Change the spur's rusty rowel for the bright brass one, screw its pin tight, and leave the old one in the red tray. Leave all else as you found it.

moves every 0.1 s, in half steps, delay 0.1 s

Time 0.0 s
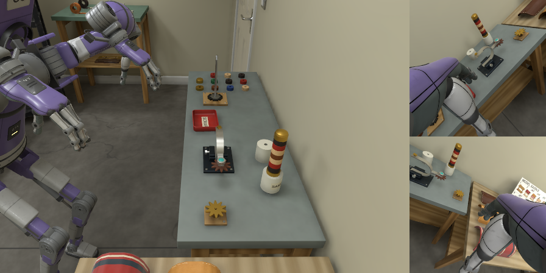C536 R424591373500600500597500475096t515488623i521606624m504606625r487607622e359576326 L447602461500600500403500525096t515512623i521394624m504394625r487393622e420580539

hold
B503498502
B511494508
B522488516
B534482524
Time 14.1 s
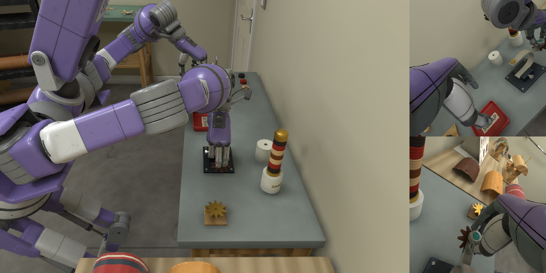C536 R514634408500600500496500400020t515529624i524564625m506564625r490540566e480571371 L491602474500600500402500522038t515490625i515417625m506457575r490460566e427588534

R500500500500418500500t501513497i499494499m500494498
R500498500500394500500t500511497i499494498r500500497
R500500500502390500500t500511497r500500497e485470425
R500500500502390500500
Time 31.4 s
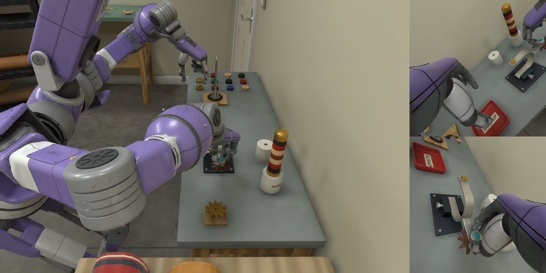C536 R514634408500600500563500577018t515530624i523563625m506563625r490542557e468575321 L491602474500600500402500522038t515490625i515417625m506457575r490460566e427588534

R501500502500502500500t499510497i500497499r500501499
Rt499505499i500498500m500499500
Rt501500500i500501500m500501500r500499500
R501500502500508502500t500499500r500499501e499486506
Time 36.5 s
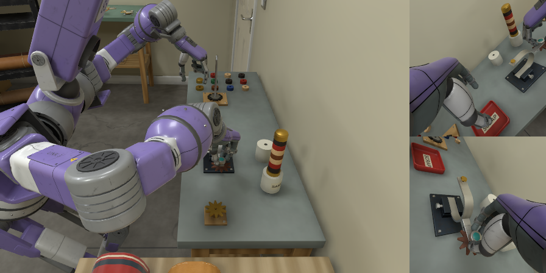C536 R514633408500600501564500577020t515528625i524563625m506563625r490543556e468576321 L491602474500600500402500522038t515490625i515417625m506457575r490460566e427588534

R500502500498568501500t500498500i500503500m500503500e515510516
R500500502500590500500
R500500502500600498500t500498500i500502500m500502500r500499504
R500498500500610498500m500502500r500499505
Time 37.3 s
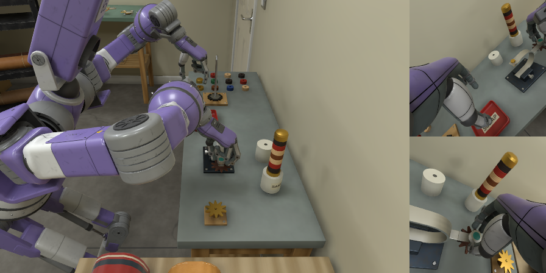C536 R514634408500600501593501464028t515525624i524569626m506569625r490540563e477571343 L491602474500600500402500522038t515490625i515417625m506457575r490460566e427588534

R500500502498614500500e512502595
R498500501498612501500e506500590
R498500500500610502500e500498578
R500500500500592500500t500505500i500494500m500495500e497498563
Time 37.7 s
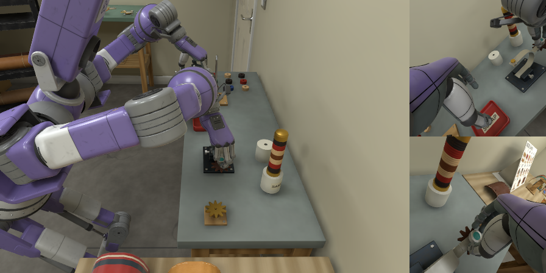C536 R514634408500600500537500407028t515525624i524569626m506569625r490540566e480570363 L491602474500600500402500522038t515490625i515417625m506457575r490460566e427588534

R500500500500546500500
R500500500t500505500i500494500m500495500
Rt500502499i500498499m501500500
R500500500500476500500t500506498i499496498m500499499r500500499
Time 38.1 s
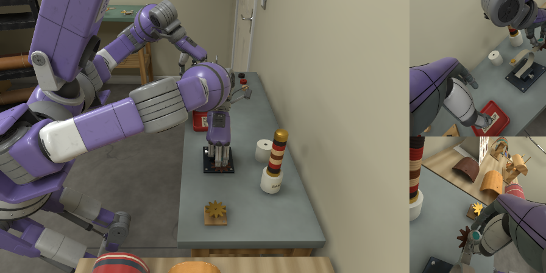C536 R514633408500600500496500400021t515529625i524564626m506564625r490540566e479570371 L491603474500600500402500522038t515490625i515417625m506457575r490460566e427588534

R500500500500434498500t501511497i499495498m500497498r500500497
R500500500500402498500i499494498m500496498
R500498500500390500500t500511497r500500497
R500498500500388500500i499493499m500496499r500500497e484476420
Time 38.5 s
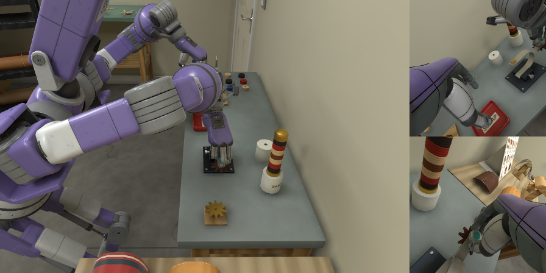C536 R514634408500600500537500407018t516531624i524563625m506564624r490540563e478567364 L491602474500600500402500522038t515490625i515417625m506457575r490460566e427588534

R500498500500386500500
R500498500500388500500t501511497r500501497
R500500500500390500500i499494498e476510400
R500500500500388500500
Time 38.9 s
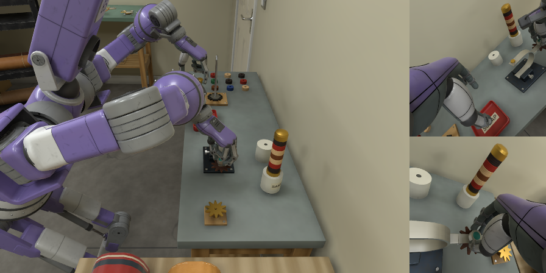C536 R514633408500600500589500455018t515531624i524563626m506564625r490540560e475564346 L491602474500600500402500522038t515490625i515417625m506457575r490460566e427588534

R500500500500388500500m500496498r500501498
R500500500500394500500
R500498500502402500500e480530444
R502498500502414500500r500501499
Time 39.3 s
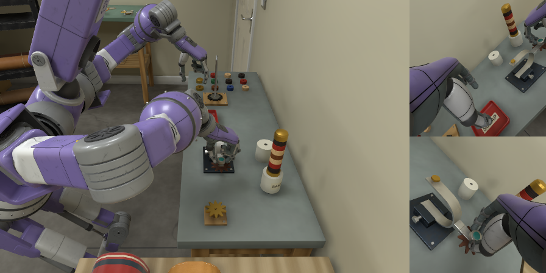C536 R514634408500600499590500543017t515531624i524562625m506563624r490542557e470570326 L491602474500600500402500522038t515490625i515417625m506457575r490460566e427588534

R501498502502442499500
R501498502500472498500
hold
hold
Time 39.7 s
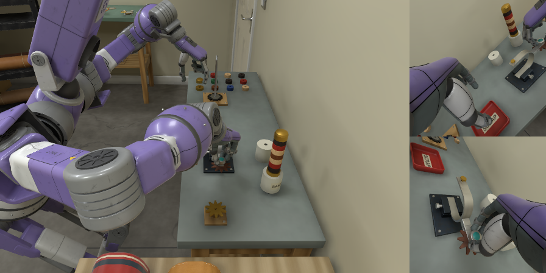C536 R514633408500600500564499577017t516530624i524562625m506563624r490543556e468575321 L491602474500600500402500522038t515490625i515417625m506457575r490460566e427588534

Rt500511497i499496499m500497499
R500500502500502500500t500505499i500498500m500499500
Rt500499500i500501500m500501500
R500500502500508502500m500501500
R500500500498536501500t500499500i500502500m500502500e504494509
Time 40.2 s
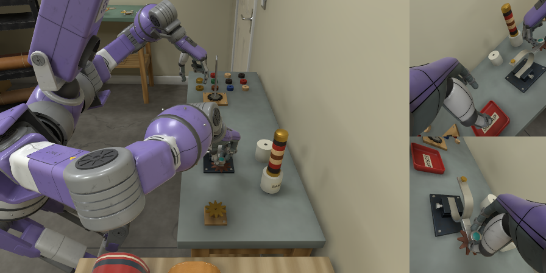C536 R514633408500600501564499577019t516529624i524562626m506564624r490543556e468575321 L491602474500600500402500522038t515490625i515417625m506457575r490460566e427588534

R500502500498564500500t500499500i500503500m500502500
R500500502500582500500t500497500i500504500m500503500
R500500502500590500500i500504500m500502500r500500501
R502500500500594500500r500498505
